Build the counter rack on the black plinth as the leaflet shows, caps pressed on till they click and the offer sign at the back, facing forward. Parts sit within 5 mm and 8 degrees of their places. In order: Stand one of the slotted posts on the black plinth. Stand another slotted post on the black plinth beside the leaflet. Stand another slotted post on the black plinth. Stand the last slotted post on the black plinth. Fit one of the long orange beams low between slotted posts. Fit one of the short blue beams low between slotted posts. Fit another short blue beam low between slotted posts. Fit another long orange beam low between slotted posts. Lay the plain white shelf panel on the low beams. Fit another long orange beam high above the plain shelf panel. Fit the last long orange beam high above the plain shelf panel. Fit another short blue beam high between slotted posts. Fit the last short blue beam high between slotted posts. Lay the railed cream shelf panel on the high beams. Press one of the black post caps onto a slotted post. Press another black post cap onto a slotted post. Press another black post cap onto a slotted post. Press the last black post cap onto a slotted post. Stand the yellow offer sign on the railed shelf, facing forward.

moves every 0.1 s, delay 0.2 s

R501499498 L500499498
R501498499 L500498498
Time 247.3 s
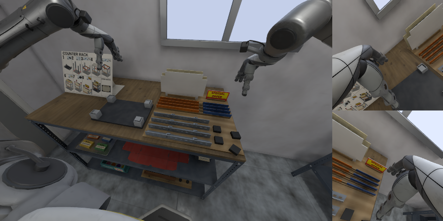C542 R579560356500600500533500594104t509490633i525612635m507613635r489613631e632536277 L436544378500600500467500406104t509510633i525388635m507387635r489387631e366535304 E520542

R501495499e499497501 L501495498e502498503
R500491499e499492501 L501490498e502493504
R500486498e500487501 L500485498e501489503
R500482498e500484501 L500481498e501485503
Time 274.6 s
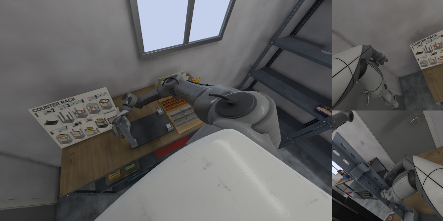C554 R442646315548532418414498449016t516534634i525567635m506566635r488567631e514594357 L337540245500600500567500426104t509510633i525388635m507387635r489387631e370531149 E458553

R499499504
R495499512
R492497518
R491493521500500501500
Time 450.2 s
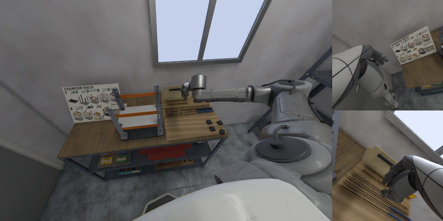C548 R532631404499600507483493598013t516536634i525565635m507565635r488566632e614567331 L351542296500600500539500408104t509510633i525388635m507387635r489387631e350533195 E477547

R548530515499501499500
R547531514
R546532514499501500500
R545532514e501509496
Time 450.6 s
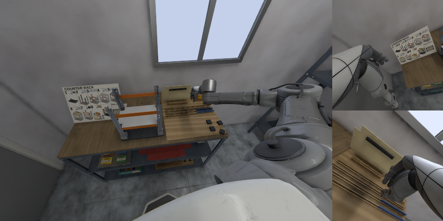C548 R554645413499600505484495599013t516536634i525565635m507565635r488566632e619568325 L351542296500600500539500408104t509510633i525388635m507387635r489387631e350533195 E477547

R545533513499501500500e498511499
R544534512e496514500
R540534511e493517502
R534531510
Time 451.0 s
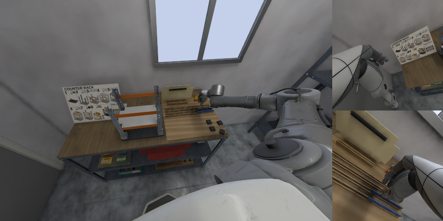C548 R573659419499600503485497599013t516536634i525565635m507565635r488566632e620571323 L351542296500600500539500408104t509510633i525388635m507387635r489387631e349533195 E477547

R524526508
R514518505
R505507502
hold
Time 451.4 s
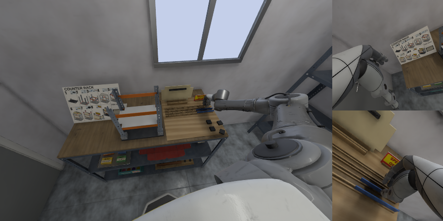C548 R585672423499600503485497599013t516536634i525565635m507565635r488566632e617577324 L351542296500600500539500408104t509510633i525388635m507387635r489387631e349533195 E477547

hold
hold
hold
hold
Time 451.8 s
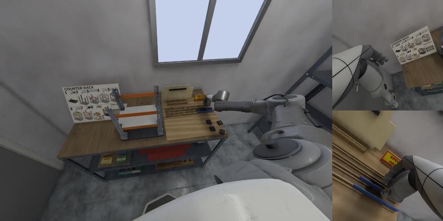C548 R586673423499600503486497599013t516536634i525565635m507565635r488566632e616579324 L351542296500600500539500408104t509510633i525388635m507387635r489387631e349533195 E477547

R498500499500501500500
hold
hold
hold
R498506503
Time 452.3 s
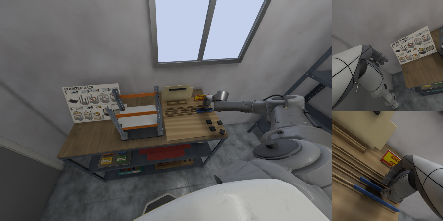C548 R585673423499600503486497599013t516536634i525565635m507565635r488566632e616580324 L351542296500600500539500408104t509510633i525388635m507387635r489387631e349533195 E477547

R497513506500499499500
R496519506
R499521504
R499519501
R501514499
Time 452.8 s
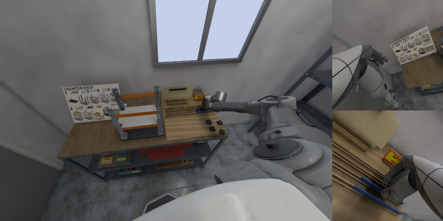C548 R585676425500600503486497599013t516536634i525565635m507565635r488566632e612583326 L351542296500600500539500408104t509510633i525388635m507387635r489387631e349533195 E477547

R501507498501500500500
R500503498
hold
Rt500502500i500499500m500498500r500497500
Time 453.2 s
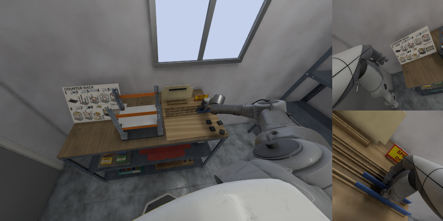C548 R584684426500600503485497599013t516536634i525565635m507565635r488566632e609588327 L351542296500600500539500408104t509510633i525388635m507387635r489387631e350533194 E477547

Rt501505500i500496500m500495500r500494500
Rm500495500r500494500
Rt501505500i500496500m500494500r500494500
Rt501504500i500496500m500495500r500494500
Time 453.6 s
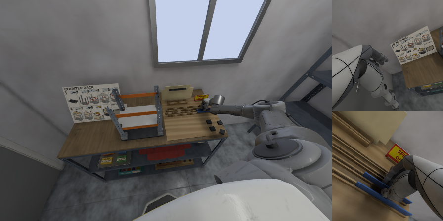C548 R584685426500600503485497599009t517538634i525564635m507563636r488563632e609589327 L351542296500600500539500408104t509510633i525388635m507387635r489387631e350533195 E477547

Rt501504500i500495500m500499499
Rt500499500i500495500r500499499
Rt501505498i499499499m500496498r500497499
Rt501511496i499497498m500494499r500497499
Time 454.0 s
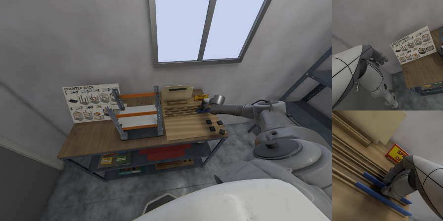C548 R584684426500600503485497599001t517542635i525559636m507560636r488557633e609589327 L351542296500600500539500408104t509510633i525388635m507387635r489387631e349533195 E477547

Rt502518494i498494497m500494498
Rt502517494r501496498
R500498499t502517494m499495498
R500495499t501516494
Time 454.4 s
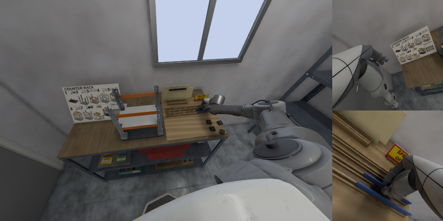C548 R585684426500600503485497599000t517543634i525558635m507557635r488557632e609589327 L351542296500600500539500408104t509510633i525388635m507387635r489387631e350533195 E477547

R500488499t501516494
R500481498t501516494
R500474496t501516494
R501469494t501516494i499492497r500498499
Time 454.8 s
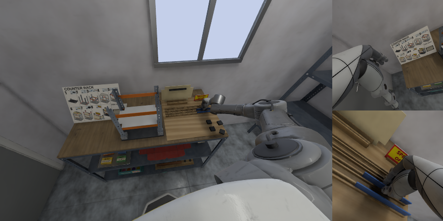C548 R585683426500600503485497599000t517543634i524558635m506557635r489557632e610587326 L351542296500600500539500408104t509510633i525388635m507387635r489387631e349533194 E477547

R501467491t501516494r500499500
R501470489t501516494
R500481492t501516494
Rt501515494m500495497
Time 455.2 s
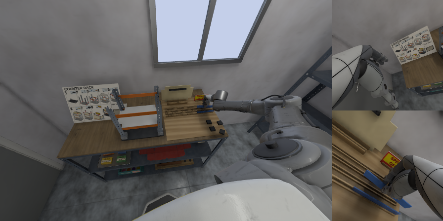C548 R585671424500600504486496599000t517543634i525558635m506557635r489555631e616579324 L351542296500600500539500408104t509510633i525388635m507387635r489387631e349533194 E477547

Rt501515494
R500499499t501515494
R499496498t501515495
R493488496500497500500t501515495e500489504
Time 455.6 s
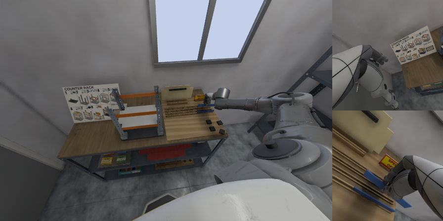C548 R585667423500600504485497599000t517543634i525558635m506557635r489555632e618576323 L351542296500600500539500408104t509510633i525388635m507387635r489387631e349533195 E477547

R485479495500494500500t501515495
R475469493500490500500t501515494
R466465490500487500500t501515494
R461461488500484500500t501515494
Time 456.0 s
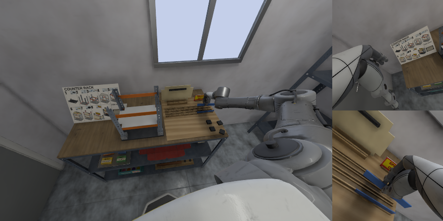C548 R582663422500600504481497598000t517543634i525558635m507557635r489555632e619572324 L351542296500600500539500408104t509510633i525388635m507387635r489387631e349533194 E477547

R459460486500482500500t501515495
R458460485500480500500t501515495
R458462485500480500500t501515495
R459464485500480500500t501515494
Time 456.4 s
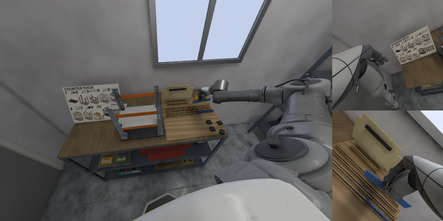C548 R567649418500600504461496592000t517543634i525558635m507557635r489555632e621561325 L351542296500600500539500408104t509510633i525388635m507387635r489387631e349533194 E477547

R459466485499479500500t501515494
R460467485499479500500t501515494e487475512
R459468485500480500500t500515494
R460469484500480499500t500515494
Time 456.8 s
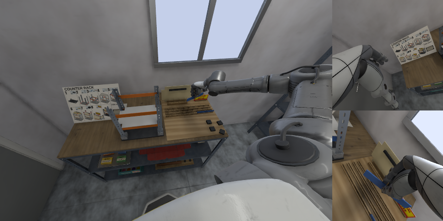C548 R550634412499600504437496577000t517543634i525558635m507557635r489555632e619550327 L351542296500600500539500408104t509510633i525388635m507387635r489387631e349533195 E477547

R460470484499479499500t500515495
R459471483499479500500t500515495i499493497
R458471483499479500500t500515495
R458472482500480500500t500515494m500494497
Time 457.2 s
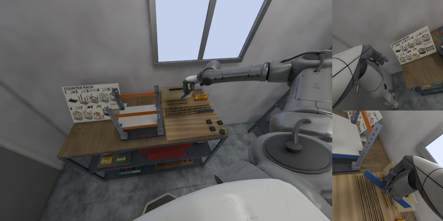C548 R534622406499600504417497556000t517543634i525558635m507557635r489555632e615542331 L351541296500600500539500408104t509510633i525388635m507387635r489387631e350533195 E477547

R457473482500480500500t500515494r499499500
R456474481499480499500t500515494e474495519
R454475480499479499500t500515494
R453476479499479500500t500515494r500498499
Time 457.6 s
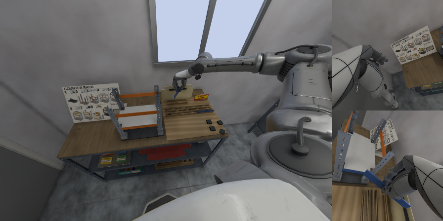C548 R517611399498600504405497531000t517543634i525558635m507557635r489555632e608540336 L351541296500600500539500408104t509510633i525388635m507387635r489387631e350533195 E477547

R452478478499480500500t500515495
R450480477499481500500t500515495
R450485476500482500500t500515495r500499500e460501520
R455494478500485500500t500515494m499494497e462501517
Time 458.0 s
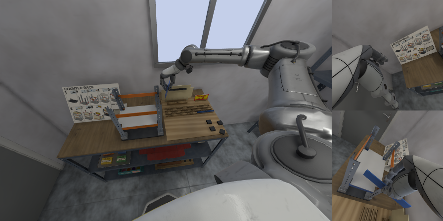C548 R498602391498600502400498502000t517543634i525558635m507557635r488555632e597540344 L351542296500600500539500408104t509510633i525388635m507387635r489387631e350533195 E477547

R462502481500488500500t500515494
R475513486499491500500t500515494r500498499
R487521492500494501500t500515495
R497529496500497501500t500515495
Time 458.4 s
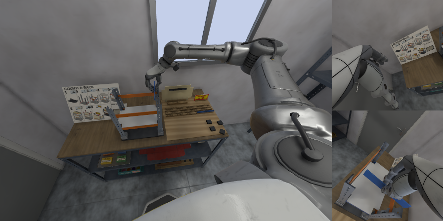C548 R480599382499600502402499480000t517543634i525558635m507557635r488555632e583540350 L351542296500600500539500408104t509510633i525388635m507387635r489387631e350533195 E477547

R503530499t500515495
R509525500t500515494
R515517501500500500500t500515494
R520508502t500515494
